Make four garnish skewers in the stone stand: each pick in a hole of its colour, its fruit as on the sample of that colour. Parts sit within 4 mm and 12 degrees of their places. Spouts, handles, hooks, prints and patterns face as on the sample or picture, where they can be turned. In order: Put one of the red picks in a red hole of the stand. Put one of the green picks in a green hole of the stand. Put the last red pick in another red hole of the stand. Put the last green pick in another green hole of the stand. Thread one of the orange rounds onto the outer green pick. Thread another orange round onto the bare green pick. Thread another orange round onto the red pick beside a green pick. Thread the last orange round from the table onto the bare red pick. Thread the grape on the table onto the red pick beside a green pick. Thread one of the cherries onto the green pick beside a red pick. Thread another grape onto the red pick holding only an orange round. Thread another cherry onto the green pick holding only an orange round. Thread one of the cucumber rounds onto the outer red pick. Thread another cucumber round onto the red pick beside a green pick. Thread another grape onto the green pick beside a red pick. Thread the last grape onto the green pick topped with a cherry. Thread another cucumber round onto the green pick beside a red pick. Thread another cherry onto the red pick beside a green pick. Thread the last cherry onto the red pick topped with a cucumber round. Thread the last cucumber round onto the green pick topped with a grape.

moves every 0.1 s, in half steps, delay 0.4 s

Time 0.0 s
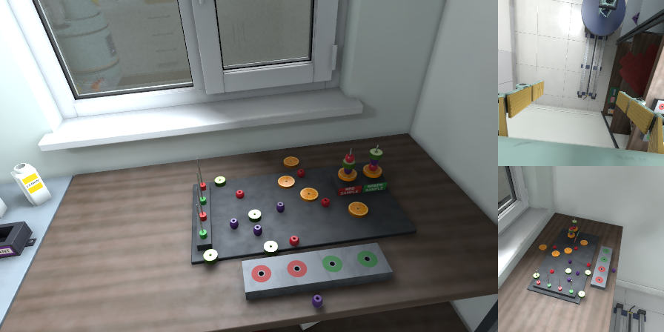C538 R479582217500600500488500599176e398412227

hold
B501500503
B504500510
B509500519
B514500529
B519499538
B523498547
B527498554
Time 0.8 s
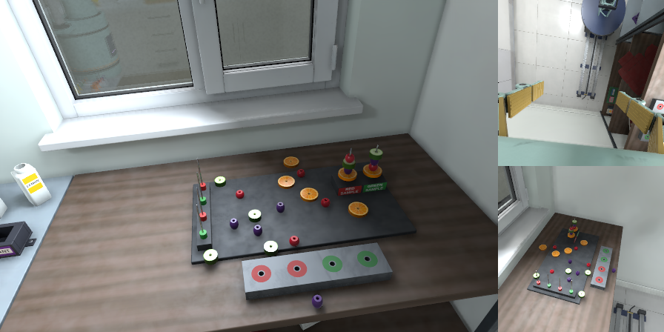C538 R481582220500600500486500599176e399412228

B531497561
B534494567
B537491573
B539490576
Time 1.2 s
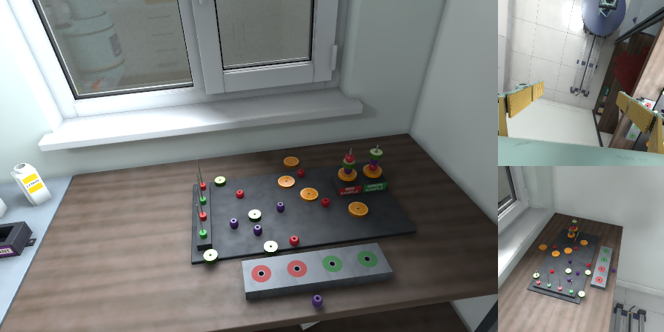C538 R490582242500600500474500596176e407412238

B540487578
B539484580
B538482580
B537479580
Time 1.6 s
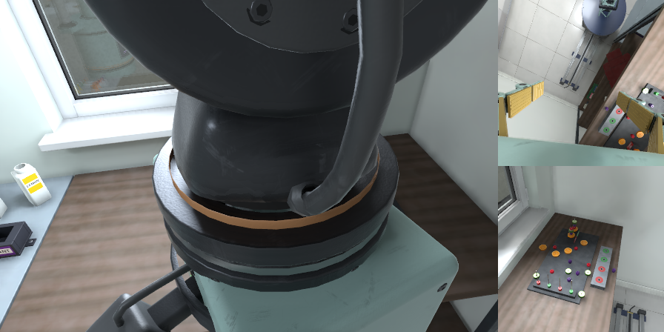C538 R502582285500600499451501587176e423412264

B535478578
B532477574
B528477569
B524478564
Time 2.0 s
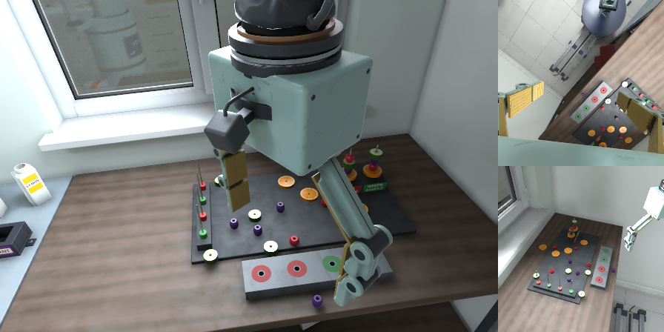C538 R504582326500600499432501573176e432412287

B520480558
B516482550
B513484542
B510487534
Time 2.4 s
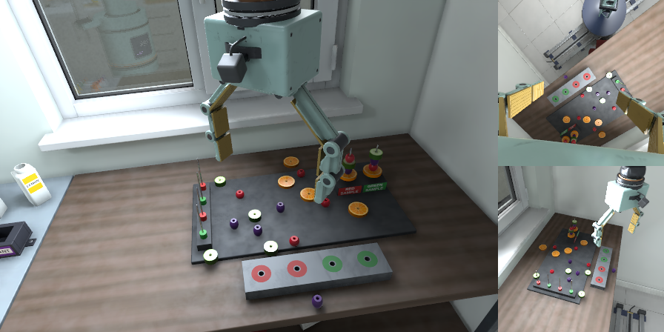C538 R499582358500600499418501557176e437412304

B506491524
B504495514
hold
hold
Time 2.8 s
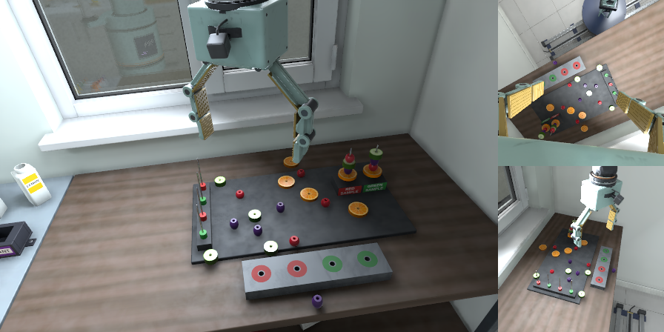C538 R492582373501600499411501546176e438412312

hold
hold
hold
hold
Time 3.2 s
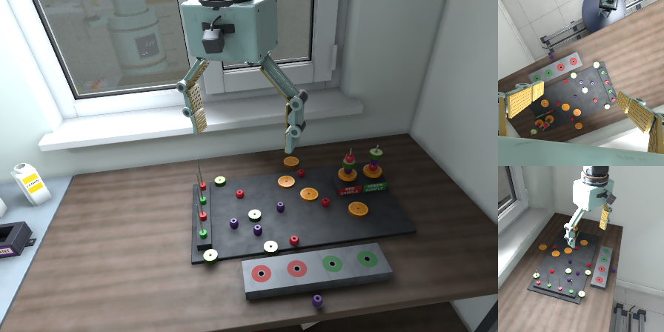C538 R490582378500600500410500543176e438412315

hold
R487512508500498500460
R472528516500492500460
R454548529500480500460
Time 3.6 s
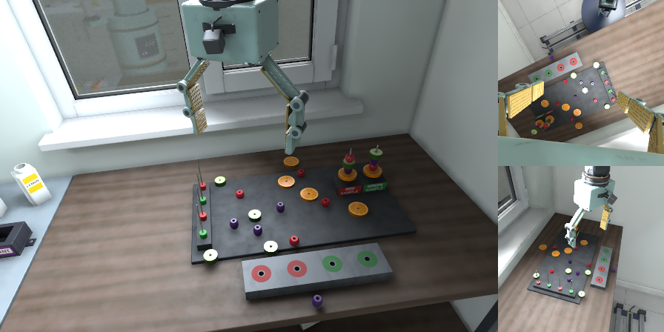C538 R490582378500600500410500543176e438412315

R441562537500470500500
R435568542502466500500
R433568542502466500460
R433568540502464502460
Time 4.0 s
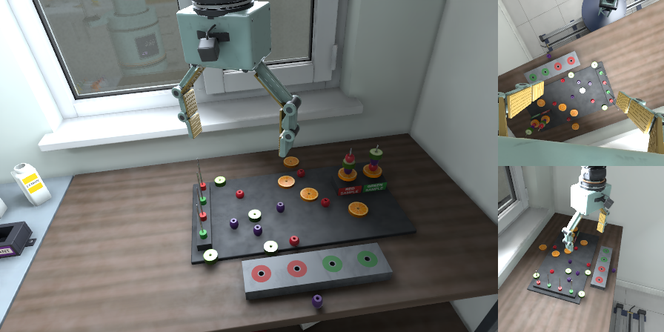C538 R484588381500600500407500536176e437414320

R434570544502464502460
R439568539502468502460
R446564532502472502460
R465550521502482502460
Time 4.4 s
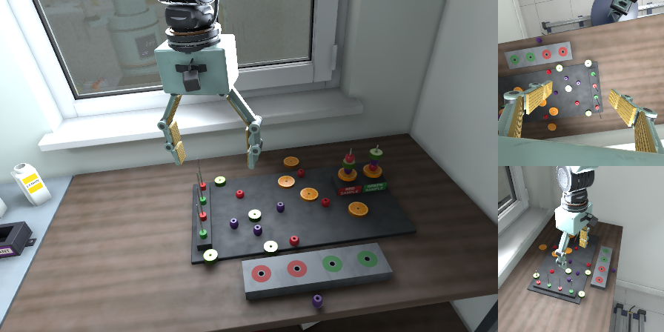C538 R472601389501600499401501514138e435419330

R481534511503492504460
R494514503505498503460
R500504502504500501470
R500500500
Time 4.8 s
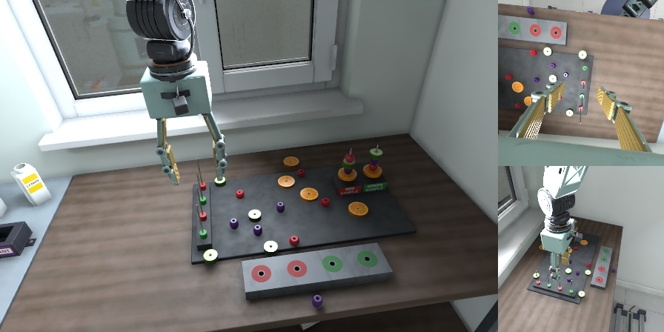C538 R459617397501600498401501489075e432429347

hold
hold
hold
R500514500
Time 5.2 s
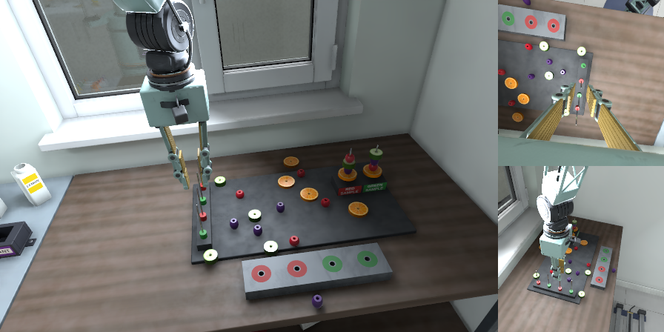C538 R458618398500600500401500488030e433430347

R500534500
R500560502
R500578500
R500586500
